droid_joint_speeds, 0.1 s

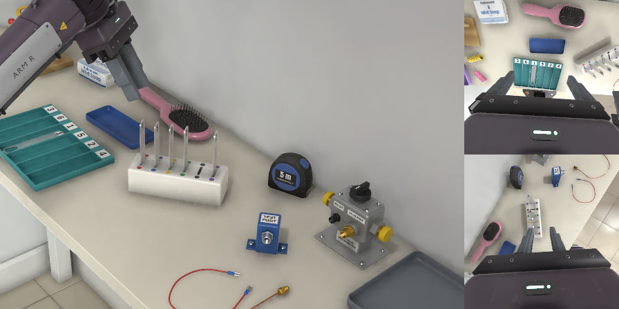R joints 24 1 -10 96 -50 -116 109, 554 -188 1011, 26 -37 -89, -81 -58 0, 33. L joints 45 -16 -8 65 -16 -112 32, 613 28 1033, 0 0 -100, 0 -100 0, 110. Torso joints 822. Camera -57 -1063 1581, 57 61 -55, 75 -66 4

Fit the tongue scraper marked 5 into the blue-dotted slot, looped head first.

done
